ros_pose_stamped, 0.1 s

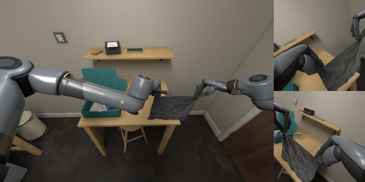R 531 -326 1064, 9 38 -92, 93 30 22, 0, tips 16 40 124, 24 49 124, 6 52 127, -13 48 121. L 530 -113 1066, 14 -30 -94, -95 23 -21, 0, tips 13 -41 124, 24 -49 125, 6 -51 125, -13 -47 121. Base. Head 0 42. Camera 134 0 1450, 74 0 -67, 0 -100 0
right_pose: {position: {x: 0.5310, y: -0.3257, z: 1.0643}, orientation: {x: -0.563, y: -0.802, z: -0.186, w: 0.071}}
right_gripper: {position: 0.0000}
right_thumb: {thumb_x: 0.0155, thumb_y: 0.0400, thumb_z: 0.1243}
right_index: {index_x: 0.0236, index_y: 0.0488, index_z: 0.1244}
right_middle: {middle_x: 0.0056, middle_y: 0.0516, middle_z: 0.1265}
right_ring: {ring_x: -0.0126, ring_y: 0.0480, ring_z: 0.1213}
left_pose: {position: {x: 0.5296, y: -0.1133, z: 1.0661}, orientation: {x: 0.599, y: -0.782, z: 0.165, w: 0.038}}
left_gripper: {position: 0.0000}
left_thumb: {thumb_x: 0.0134, thumb_y: -0.0413, thumb_z: 0.1238}
left_index: {index_x: 0.0237, index_y: -0.0494, index_z: 0.1246}
left_middle: {middle_x: 0.0056, middle_y: -0.0512, middle_z: 0.1254}
left_ring: {ring_x: -0.0126, ring_y: -0.0472, ring_z: 0.1205}
base: {forward: 0.0000, left: 0.0000, turn_left: 0.000}
head: {pan: 0.000, tilt: 0.734}

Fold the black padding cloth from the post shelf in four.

right_pose: {position: {x: 0.5251, y: -0.3298, z: 1.0591}, orientation: {x: -0.556, y: -0.807, z: -0.185, w: 0.073}}
right_thumb: {thumb_x: 0.0212, thumb_y: 0.0720, thumb_z: 0.1089}
right_index: {index_x: 0.0223, index_y: 0.0318, index_z: 0.1164}
right_middle: {middle_x: 0.0056, middle_y: 0.0394, middle_z: 0.1201}
right_ring: {ring_x: -0.0127, ring_y: 0.0482, ring_z: 0.1213}
left_pose: {position: {x: 0.5250, y: -0.1141, z: 1.0609}, orientation: {x: 0.602, y: -0.781, z: 0.161, w: 0.029}}
left_thumb: {thumb_x: 0.0207, thumb_y: -0.0717, thumb_z: 0.1098}
left_index: {index_x: 0.0218, index_y: -0.0309, index_z: 0.1161}
left_middle: {middle_x: 0.0056, middle_y: -0.0417, middle_z: 0.1200}
left_ring: {ring_x: -0.0127, ring_y: -0.0478, ring_z: 0.1209}
base: {forward: 0.0002, left: 0.0000, turn_left: 0.000}
head: {pan: -0.002, tilt: 0.733}
